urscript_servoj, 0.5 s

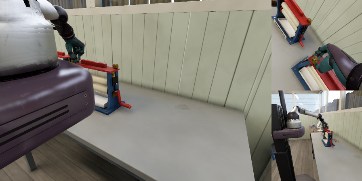R joints -91 74 -73 92 93 40 -33, 481 420 227, -2 -1 -100, 90 43 -2, 14, tips 8 34 122, 24 66 125, 6 60 123, -10 43 56, -22 41 51. Torso joints 829. Base. Camera -15 -266 397, 79 47 -40, 52 -85 2
servoj([-1.5916, 1.2878, -1.2663, 1.6133, 1.6317, 0.6996, -0.5735])
rq_move(218)
set_thumb([0.008, 0.034, 0.122])
set_index([0.024, 0.066, 0.125])
set_middle([0.006, 0.060, 0.123])
set_ring([-0.010, 0.043, 0.056])
set_little([-0.022, 0.041, 0.051])
set_torso([0.829])
set_base([0.000, 0.000, 0.0000])

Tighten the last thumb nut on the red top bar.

servoj([-1.6724, 1.5033, -1.4746, 1.4566, 1.2194, 0.8929, 0.4606])
rq_move(255)
set_thumb([0.016, 0.047, 0.120])
set_index([0.022, 0.056, 0.122])
set_middle([0.006, 0.056, 0.122])
set_little([-0.021, 0.041, 0.052])
set_base([0.000, 0.000, 0.0003])
